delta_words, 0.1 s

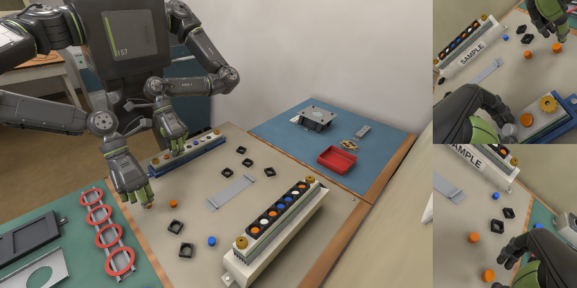R -202 469 363, 0 100 0, 64 0 -76, 25, tips 15 26 124, 23 67 125, 6 67 126, -10 40 66, -21 40 59. L -148 465 562, 0 100 -1, -65 0 76, 17, tips 15 -30 125, 24 -61 125, 6 -62 125, -10 -43 56, -22 -42 51. Base. Camera 520, 1 61 79, 100 -1 0

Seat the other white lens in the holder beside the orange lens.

R right 5 down 6 away 2 tipaway 0 open 1t500500500i500500500m500501500r500500499l500500500 L right 1 tipaway 0 open 10t500503500i500492500m500494500r500500503l500501504 B500500500
